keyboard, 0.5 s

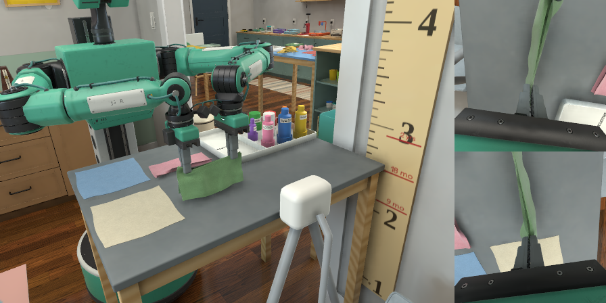R -127 388 770, 1 100 -2, 51 -2 -86, 2. L -4 386 840, 1 100 -3, -52 3 85, 3. Base. Camera 489, -2 41 91, 100 5 0

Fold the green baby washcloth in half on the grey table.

R> a11 f13 w20 k4 l2 x2 L> a11 f13 w20 k4 l3 z2
